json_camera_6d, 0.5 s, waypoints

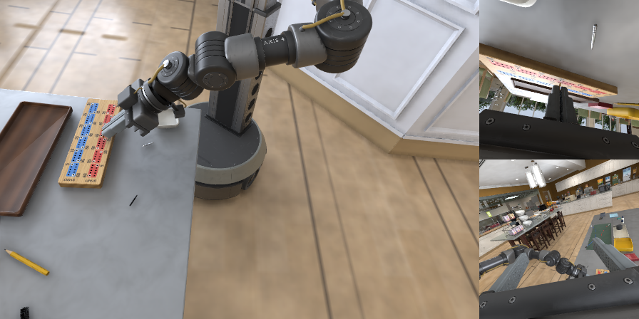R -256 -534 510, 46 78 -43, -88 33 -34, 110. L -283 -63 676, -82 48 31, 24 78 -57, 2. Camera 573, 15 -61 -78
{"right": {"position": [-0.256, -0.534, 0.510], "rotation": [0.122, -0.537, -0.835, -0.880, 0.331, -0.341], "gripper": 0.110}, "left": {"position": [-0.283, -0.063, 0.676], "rotation": [0.520, 0.395, 0.757, 0.238, 0.785, -0.572], "gripper": 0.002}}

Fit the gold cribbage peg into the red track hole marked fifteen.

{"right": {"position": [-0.256, -0.534, 0.510], "rotation": [0.122, -0.537, -0.835, -0.880, 0.331, -0.341], "gripper": 0.110}, "left": {"position": [-0.284, -0.059, 0.682], "rotation": [0.520, 0.395, 0.757, 0.237, 0.785, -0.573], "gripper": 0.000}}
